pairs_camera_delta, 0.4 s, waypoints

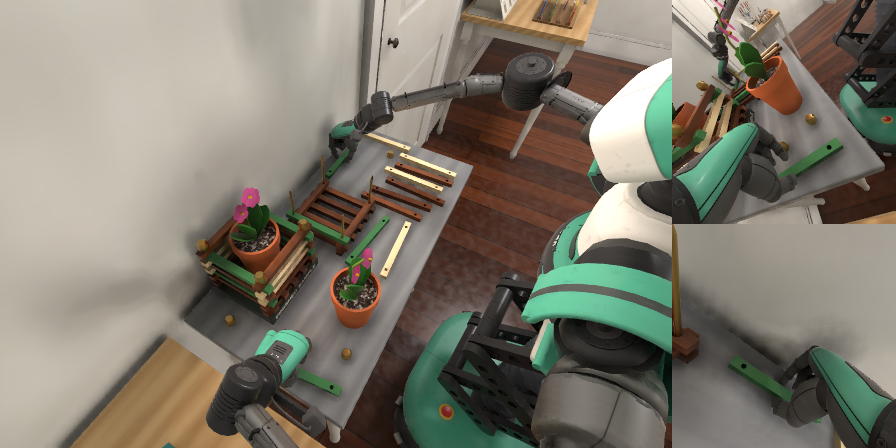R 18 -203 1041, 0 61 79, -86 -40 31, 10, tips 15 29 124, 15 65 126, 6 43 74, -10 40 66, -22 39 59. L -72 270 642, 0 62 79, -39 73 -57, 11, tips 15 -29 124, 15 -65 125, 6 -43 74, -10 -40 66, -21 -39 60. Base. Camera 1514, 0 -61 -79

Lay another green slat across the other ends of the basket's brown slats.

R: position x=+0 y=+0 z=+0 grip=-7 thumb thumb_x=+0 thumb_y=+4 thumb_z=+1 index index_x=+1 index_y=-6 index_z=+0 middle middle_x=+0 middle_y=+0 middle_z=+0 ring ring_x=+0 ring_y=+0 ring_z=+0 little little_x=+0 little_y=+0 little_z=+0 | L: position x=+0 y=+0 z=+0 grip=+1 thumb thumb_x=+0 thumb_y=+0 thumb_z=+0 index index_x=+0 index_y=-1 index_z=+0 middle middle_x=+0 middle_y=-1 middle_z=+0 ring ring_x=+0 ring_y=+0 ring_z=+0 little little_x=+0 little_y=+0 little_z=-1 | base forward=+0 left=+0 turn_left=+0.0
